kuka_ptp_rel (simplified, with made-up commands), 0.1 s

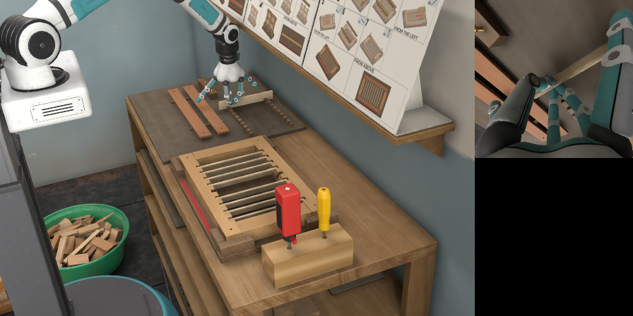R joints -25 66 71 7 40 109, 651 293 49, 2 9 -100, 1 -100 -9, 2, tips 0 -10 146, 107 -35 134, 6 7 146, -6 7 146, -108 -35 133. Torso joints 752. Base. Camera 105 -1463 882, 26 83 -50, 94 -34 -8

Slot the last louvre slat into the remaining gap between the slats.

PTP_REL {A1 -0.02, A2 -1.20, A3 0.98, A4 -0.03, A5 0.22, A6 0.06}
GRIP(19.2)
SET_index({index_x -2.8, index_y 0.9, index_z 2.2})
SET_little({little_x 2.0, little_y 0.8, little_z 1.7})
